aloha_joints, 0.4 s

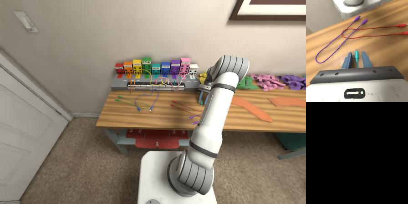R joints 24 48 79 0 101 1, 490 -196 16, -69 31 -66, 42 91 -1, 30. Torso joints 350. Base. Camera 1 152 578, 65 1 -76, 2 -100 0
[0.427, 0.842, 1.384, -0.002, 1.766, 0.011, 0.27, 0.350, 0.000, 0.000, 0.000]

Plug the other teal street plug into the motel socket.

[0.428, 0.843, 1.388, -0.003, 1.761, 0.010, 0.00, 0.350, 0.000, 0.000, 0.001]
